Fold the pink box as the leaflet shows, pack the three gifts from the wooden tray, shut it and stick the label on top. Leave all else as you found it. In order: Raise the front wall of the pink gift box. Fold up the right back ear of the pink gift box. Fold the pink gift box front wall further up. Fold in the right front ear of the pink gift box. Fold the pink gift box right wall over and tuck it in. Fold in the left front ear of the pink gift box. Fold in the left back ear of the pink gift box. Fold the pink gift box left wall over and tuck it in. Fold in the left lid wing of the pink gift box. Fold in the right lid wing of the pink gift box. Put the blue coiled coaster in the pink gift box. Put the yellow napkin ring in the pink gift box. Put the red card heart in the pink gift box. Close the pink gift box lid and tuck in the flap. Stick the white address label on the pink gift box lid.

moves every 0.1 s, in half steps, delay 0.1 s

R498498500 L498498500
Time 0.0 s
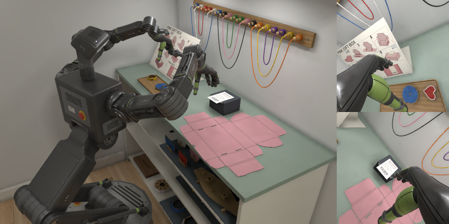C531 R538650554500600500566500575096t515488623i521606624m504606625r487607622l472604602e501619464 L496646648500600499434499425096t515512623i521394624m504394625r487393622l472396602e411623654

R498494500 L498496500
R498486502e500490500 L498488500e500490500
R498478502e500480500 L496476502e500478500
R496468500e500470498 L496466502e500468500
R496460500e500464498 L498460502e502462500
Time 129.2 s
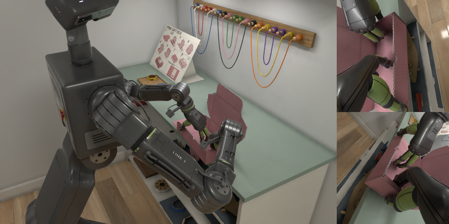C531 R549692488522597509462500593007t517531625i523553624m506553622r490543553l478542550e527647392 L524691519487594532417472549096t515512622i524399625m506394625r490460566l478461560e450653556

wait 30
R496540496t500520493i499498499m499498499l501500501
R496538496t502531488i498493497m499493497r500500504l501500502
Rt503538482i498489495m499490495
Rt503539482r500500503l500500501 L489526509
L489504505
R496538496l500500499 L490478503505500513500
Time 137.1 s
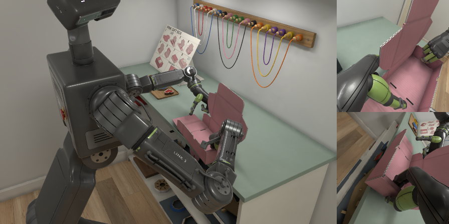C531 R549692487522597509462500593003t517533625i523551623m506551622r490543552l477541551e526646391 L536679542474564428403485521090t515504625i523397624m506401625r490460566l479461559e456647558

Li501507502
Li501507502
hold
Li501507501
hold
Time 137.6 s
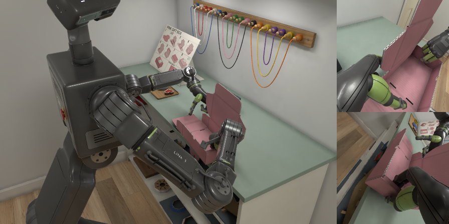C531 R549692488522597509462500593003t517533625i523551623m506551622r490543552l477541551e526646391 L536679542474564428403485521089t515505625i523400625m506401625r490460566l479461559e456648558

Rt502535484i498492496m500493496 Li501507501
Rt502531487i498494497m500495497 L496502496
R496538496t501528489i499496498m500496498 L494502495
R496540496t501526490i499497499m499497499 L494500497
R496542496t501525491
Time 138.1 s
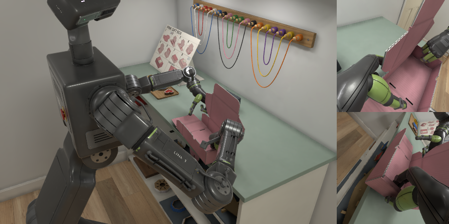C531 R549692488522597509462500593004t517533625i523552623m506552622r490543552l477541551e526646391 L536679542474564428403485521089t515505625i524401625m506401625r490460566l479461559e455648558

Rt501524491i499497499m499498499
Rt500523492 L500504498
Rt500522492i500498499
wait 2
R496546496t500520493i500499500m500499500
R496552496t500518494 Li500505502
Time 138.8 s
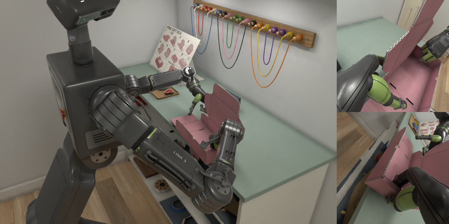C531 R549692488522597509462500593005t517533625i523552623m505552622r490543552l477541551e526646392 L535679542474564428403485521088t515505625i524402625m506401625r490460566l479461559e455648558

Rt500516495i500501500m500501500
Rt499515495i500501500m500501500
Rt499515496
Rt499514496i500501501m500501501
Li500504500
Rr500501505
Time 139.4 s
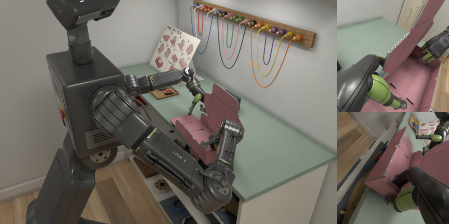C531 R549693488523597509462500593009t516531625i523554624m506554623r490542551l477541550e526647392 L535679542474564428403485521088t515505625i524402626m506401625r490460566l479461559e455648558

Rt500514496
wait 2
Rt499514497i500501500
R502500500500500500500 L502500500500500500500i500503500
hold
Rt500511497 L502500500
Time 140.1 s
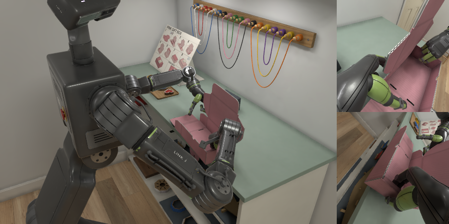C531 R549692488525597509462501592007t516534625i523555624m506556624r490543554l477541551e527646392 L535679542474564428403485521087t515505625i524405626m506401625r490460566l479461559e455648558

R498506498i500498499m500498499 Li501500500
Li500498500
R498514496500500504500 L496498500i500497500
R495540491497502510500 L494498497
R493558487497502514500i500499500 L494498495498502498500
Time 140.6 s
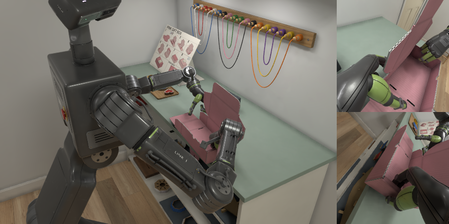C531 R550692489524597510462500592007t516533625i523555624m506556624r490543553l477541551e526647392 L535679542474564428403485521088t515505625i524402625m506401625r490460566l479461559e455648558

R493560485t500511497m501500500 L496500498
Ri500501500 Lr500500501
Rm500501500
hold
Ri501504503
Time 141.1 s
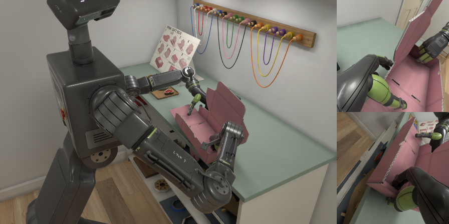C531 R549694489520597510463498593007t514531625i522551621m506555623r490543552l477541550e526647392 L534679541474564427403486522089t515505625i524401625m506401625r490460566l479461559e454649558

Li499502500r499500500
L502500498
L502498496i500501500
hold
hold
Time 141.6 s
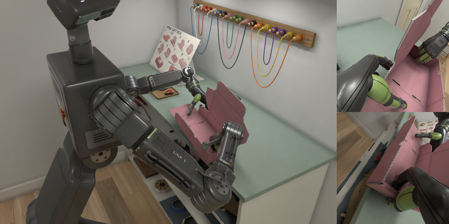C531 R549694489520597510463498593007t514531625i522550621m506555623r490543553l477542551e526647392 L534679541474564427403486522088t515505625i523402625m506401625r489460566l478460559e454649558

hold
Li500499500r501499500
Rt503515496i501504503m500499500
R497538486t503518494i501503502m500497499
R497534486t503519494
R497528486 Lr500501500
R495524487
R495518487
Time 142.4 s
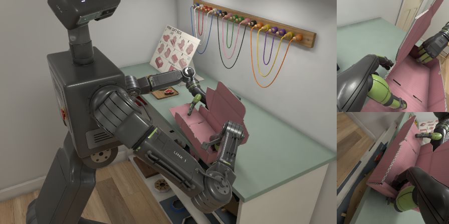C531 R549694488520598510462498593005t514532625i522551622m506553623r490543554l477541551e526647392 L535679541474564427403486522089t515505625i524401625m506401625r490459566l479460559e454649558

R495514487
R495508489
R495504489
R495500491 L498498498
R495496493
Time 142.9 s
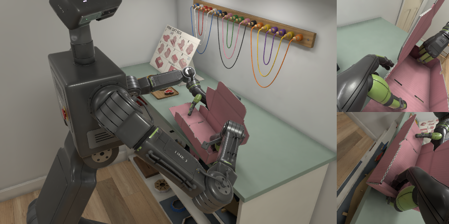C531 R549694488519598509463499593005t514533625i523552622m506554623r490544555l477542551e526647392 L535679541474564427403486522089t515505625i524401625m506401625r490460566l479460559e454649558

R496496496t502515495i500499500 L492498495
L488498495
L490498497
hold
hold
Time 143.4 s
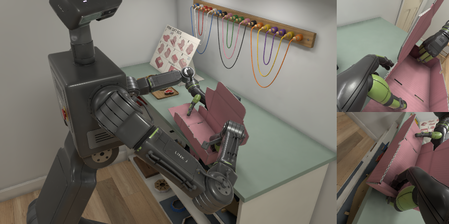C531 R549694487518598508463499593005t515533625i523553623m506555624r490544555l477542551e526647391 L534679540474564428403486522089t515505625i524401625m506401625r490460566l479460559e452650558

hold
hold
R498496500 Lr499500500
R498494498 L494498499
hold
L496498500
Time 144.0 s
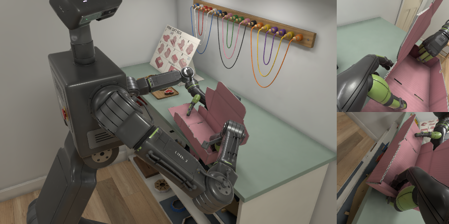C531 R549693487518598508462499593006t515533625i523553623m506555624r490544555l477542551e526646391 L533679540474564428403486522089t515505625i524401625m506401625r490460566l478460559e452650558

Rt501515495i499497499
hold
R498498500498500500500t501514496i499498500 Lr501499500
R496498502494500497500
R496498504488502495500t501513496i500499500
R495498506487502493500
R495498506487500493500t501513496m500498499
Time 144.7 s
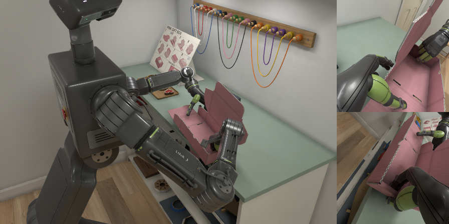C531 R549693487520598503463505593006t514533625i522553623m506555624r490544555l477541551e527646393 L533679540474564428403486522089t515505625i524401625m506401625r491459566l479460559e452650558

R493498505485500493500 Lr499500500
R495498506485500493500
R496498504487500493500 Lr499501500
R496498504489500493500
R496498502492500497500t500512496
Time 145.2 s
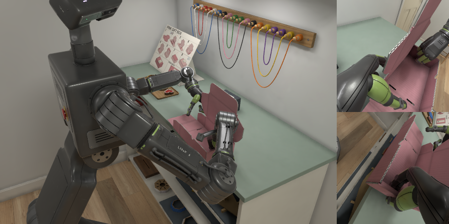C531 R548693488527596490463520591006t515533625i523553623m506555624r490544555l477541551e530645399 L533679540474564427403486522089t515505625i523401625m506401625r490460566l478460559e452650558

Lr501500500
hold
hold
Rt501516495i499495498m500497498r500499501l501500501 L492496495
Rt503529488i498489495m499490495r500499502 L488496499
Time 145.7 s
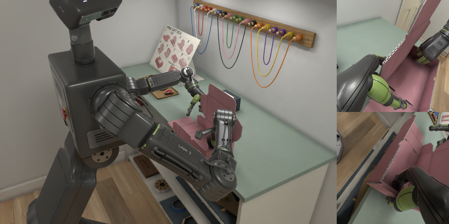C531 R548693488529595487463524590006t514533625i523553623m506555624r490544555l478541551e530645401 L533679540474564427403486522089t515505625i523401625m506401625r490460566l479460559e452650558

Rt505542477i497482491m499484491 L490494523
Rt504534484i497486493m499488493r500499501 L491490553i500501500
R500496500t501511497i500496498m500496498r500500501 L479486572
R500494500t500498500i502501500m501502500r500500501 L467486575500498498500t500499500
R498486500t500496500i502503500m501504500 L462486557507494491500t500493501i500505501m500504500r500500499
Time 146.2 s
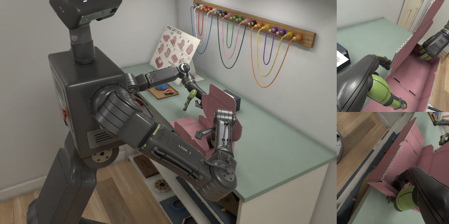C531 R548693488529595487463524590005t514533625i522553623m505554623r490544556l478541551e530645401 L529677552475564427403486522089t515505625i523401625m506401625r491460566l479460559e451647562

R496476500t500500499i501500500m501501500 L463488533514492483500t500490501i500506501m500505500r500500498l500500498
R498458498t500499500i500501500m501502500r500500499 L461490512518488480500t500490501i500506501m500505500r500500497
R498444498502500500500t500494500i500506501m500507501r500499500 L458490500520486476500t500500499i500503500m500505500r500500501l500500501
R499446494512500505500t500491500i501513501m500511501r500500503l501498503 L461492490523486474500t500501499i500502499m500505500
R499456490523500510500t501496500i500509502m500508502r500498506 L463494486523486474500t500501499i500502499m500505500
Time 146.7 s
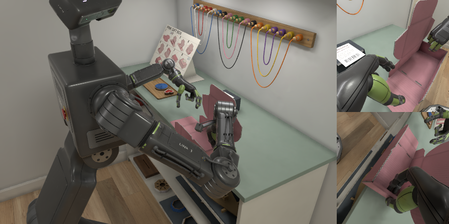C531 R548683488528595489463522590016t514528625i523559624m506560624r490543556l478541552e532642401 L519675559494577437401501510073t515496625i523408626m506408625r491460565l478461559e433653566

R499470488529500515500t501497500i500508501m500507501r500499503l501498504 L465498483521484474500t500497500i500503500m500505500
R497482490527502515500t500497500i500506501m500506501r500498505l500499504 L466500479521484474500t500496500i500505500m500505500
R496488498517504510500t500496500i500506500m500506500r500498503 L468502477522486476500i500505500m500504500
R494490503508506503500t500496500i500505500m500505500r500498503l500501503 L470504477522486476500t500497500i500504500m500504500
R491492509502506500500t500496500i500505500m500505500r500500502l501500502 L470508477522486476500t499497500i500504500m500503500
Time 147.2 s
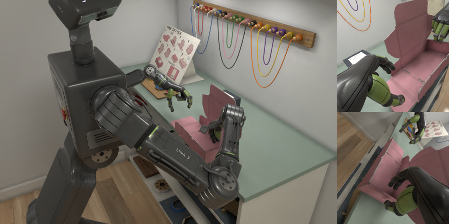C531 R547677487518598508465499594036t515521624i523572625m506572625r490540564l478539558e529642391 L511676554525588459403526498063t516493625i523415625m506416625r491460566l478460560e406661559

R489494513500506500500t500495500i500505500m500505500r500500502 L470510473522484476500t499496500i500505500m500504500
R489494515500508502500t500495500i500505500m500505500 L471510469523484474500
R489496513500508502500t500495500i500505500m500504500 L471510469523486474500t500496500i500505500m500504500
R491498511500506500500t500495500i500504500m500504500 L471512471522486476500
R491498511500506500500t500495500i500505500m500505500 L473512471520486478500t500496500
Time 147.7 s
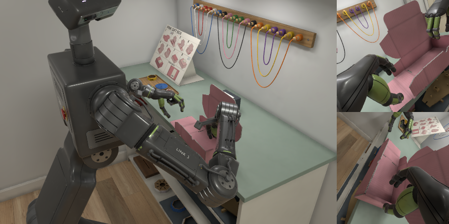C531 R544676491517598507470499596049t515515624i524579625m506579625r490540566l479539559e530643393 L505678548547586481412547493053t515488625i523421625m506421625r491460566l478460560e391665546

R491496511500506500500t500495500i500504500m500505500 L482506482513490485500m500502500
R491496513500506500500t500495500i500505500m500505500 Lt501490499i500506500m500506499r500499498l501500498
R491498515500506500500t500496500i500504500m500504500 Lt500498500i501500500m501500500r499500500l501500500
R491498513500508500500t501495500i500505500m500505500 Lm500498500
R491498511500508500500t501496500i500504500 Li500497500r500500501
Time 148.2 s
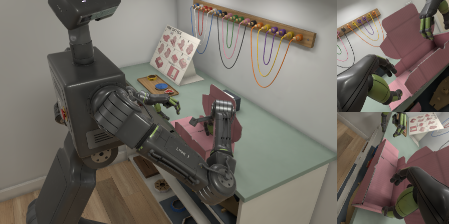C531 R542676495517598506476499597063t514508624i524586626m507586625r490540566l479539559e529645397 L502680545555583491417555492042t515482624i524424625m507424625r490460565l479461559e383667535

R489498511502506500500t500494500i500505500m500505500
R489498511502506500500i500504500m500504500
R489498513500506502500t500494500i500505500m500505500
R491496513500506502500i500504500m500504500
R491496513500506500500t500495500i500506500m500506500
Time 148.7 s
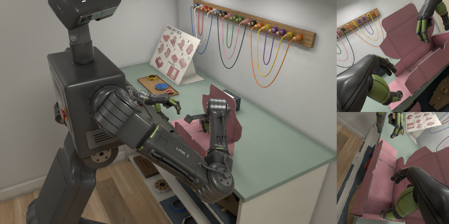C531 R540676498517598505482498598079t515500625i524593626m507593625r490540566l479539559e529646400 L502680545555583491417555492047t515484625i523422625m506422625r490460566l479461560e383667535

R491496511500506500500i500504500
R491496511500508500500t500495500i500505500m500505500
R491496511502508500500
R489498513502506500500t500495499i500504499m500505500
R489498513500506500500
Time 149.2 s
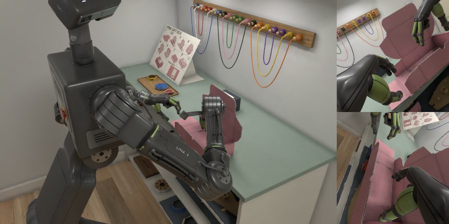C531 R537675502516599504489497599093t515493624i524601626m507600625r490540566l479539559e529648403 L502680545555583491416554492047t515484625i523422625m506422625r490460566l479461560e383667535

R491498511500506500500t500495499i500505499m500505500
R491496511500506500500
R491496511500506502500
hold
R496498500
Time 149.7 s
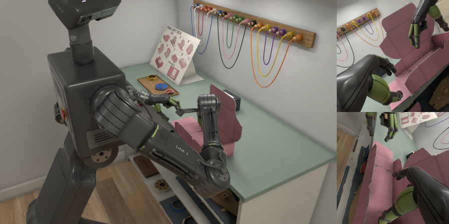C531 R535675505516599503495498600096t515488623i524606624m507606625r490540566l479539559e528649407 L502680546555583491416554492047t515484625i523422625m506422625r490460566l479461560e383667535

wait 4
R500498498
hold
hold
R498498498
hold
hold
L516502461499504508500
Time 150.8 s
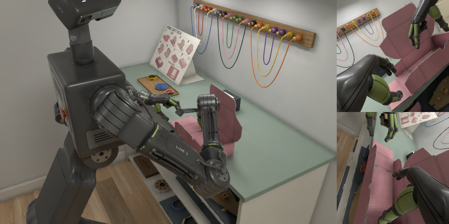C531 R535675505516599503495498600096t515488623i524606624m507606625r490540566l479539559e528649407 L502680546555583491417554492047t515484625i523422625m506422625r490460566l479461560e383667535

L529508426501508514500
L529518430501506510500
L517532451499502506500
R498498498 L503540472500502504500
L493536485
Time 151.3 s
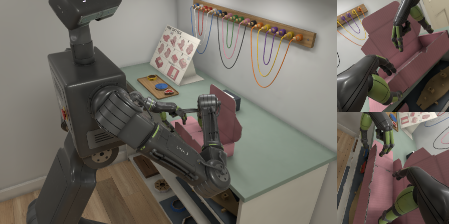C531 R535675505516599503495498600096t515488623i524606624m507606625r490540566l479539559e528649407 L508687531547587488412547496047t515484625i523422625m506422625r490460566l479461560e391672527

L485522489
L479506490
L477500490
L479498492
L488492501
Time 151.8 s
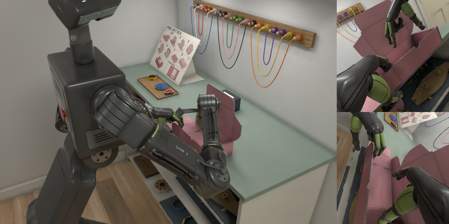C531 R535675505516599503495498600096t515488623i524606624m507606625r490540566l479539559e528649407 L503690528547587488412547496047t515484625i523422625m506422625r490460566l479461560e386671525

L499488510e504500502
L503490510
hold
hold
hold
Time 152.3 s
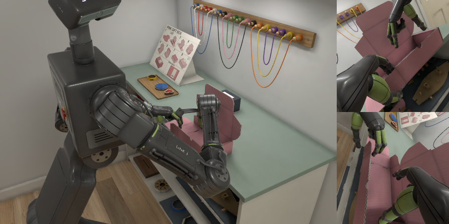C531 R535675505516599503495498600096t515488623i524606624m507606625r490540566l479539559e528649407 L503689530547587488412547496047t515484625i523422625m506422625r490460566l479461560e386671525

R498526500500496498500
R498554500500492498500
R503564490500494500500
R506560482502496500500 L498498498
R506554482
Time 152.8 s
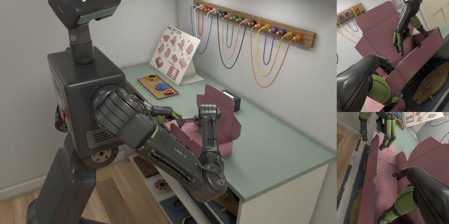C531 R536687504516599504491498600096t515488623i524606624m507606625r490540566l479539559e525652405 L503689530547587488412547496047t515484625i523422625m506422625r490460566l479461560e386671525

R505544486 L498498500500498498500
R503536492500500500500 L497494510501492488500
R498530498 L496490520502484478500
R496522498 L510494523500486480500
Rt501503501m500502500 L530498523499494488500
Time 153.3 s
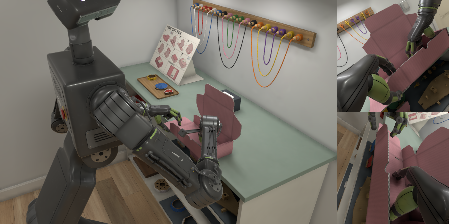C531 R537695502517598506490496599096t514485622i524606624m506604625r490540566l479539559e522654402 L503687533557582493418556490047t515484625i523422625m506422625r490460566l479461560e383670522

L548500521496500496500
Rt503503501m501503500 L557502515492504501500t500499500i500501500m500502500
Rt503504502m501503501 L556502503489506505500
Rt504504502m501504501 L551500495485508509500i500504500m500504500
Rt504505502 L542498486481508514500t501491499r500500499l500500499
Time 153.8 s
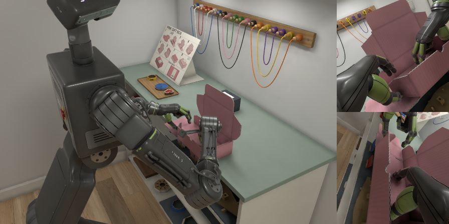C531 R537695502517598506490496599096t513486622i523606624m506605625r490540566l479539559e522654402 L516688536557581486418556488046t515485625i523423625m506424625r490460566l479461560e394673528

R500522496 L534498483478506520500r500500498l500500498
Ri501499500m501505500 L526500478476502524500t501490498i500502499m500502499r500500498
Rt504506502m501505500 L520500476476498524500t501492499i500504499m500503499r500500498l500500498
Rt504507502 L513498473476494524500t501492499m500504499r500500498l500500498
Rt504508502m501505500 L507498471475494526500t501493499i500504500m500504499r500499498e535506489
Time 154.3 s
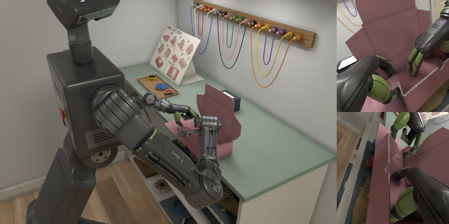C531 R537695502517598505490496599096t514485622i524606624m506605625r490540566l479539559e522654402 L522688530541585467409536480031t515474623i523429625m506428624r490460564l479460557e409675529

L501498466475492526500t501493499i500504500m500504500e526502502
Rt504508503 L497500466478492524500t501493499i500505500m500504500l500500499e515498507
Rt504509503i499499500 L498500480487494515500t502493498i500505499m500505499r499500499e508498505
L500500496498498504500t501495499i499504499m500505499
Rt504509503 L503496514509502491500t501500500i500501500m500502500r500500501l501500501
